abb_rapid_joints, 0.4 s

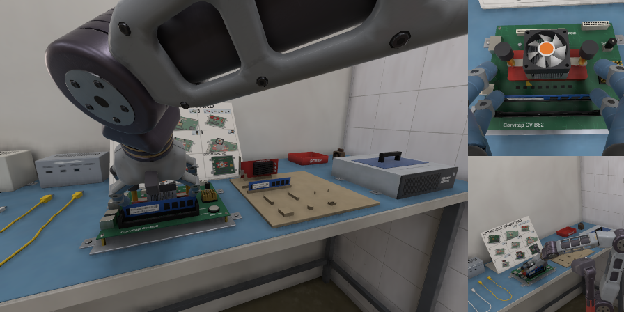R joints -43 -20 121 -42 49 153, 669 188 79, 74 1 -68, 0 -100 0, 104, tips 19 -60 147, 18 60 147, -18 61 146, -18 -60 147. Torso joints 39. Base. Head -19 12. Camera 305 160 214, 92 -32 -21, -32 -95 0
MoveAbsJ [-43.4,-19.7,120.8,-41.9,48.8,153.0], vmax, fine, tool0;
g_MoveTo 104.0;
Set_thumb [18.6,-60.3,146.8];
Set_index [18.4,59.7,146.7];
Set_middle [-18.4,60.7,146.1];
Set_ring [-18.4,-59.6,146.5];
Set_torso [39.4];
Set_base [0.0,0.0,0.0];
Set_head [-18.9,12.4];

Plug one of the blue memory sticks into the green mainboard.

MoveAbsJ [-34.1,-21.6,114.0,-31.1,51.6,135.5], vmax, fine, tool0;
g_MoveTo 126.1;
Set_thumb [18.6,-74.9,145.8];
Set_index [18.4,75.8,145.8];
Set_middle [-18.4,75.5,145.8];
Set_ring [-18.4,-76.0,145.7];
Set_base [0.0,0.1,0.0];
Set_head [-18.9,12.5];
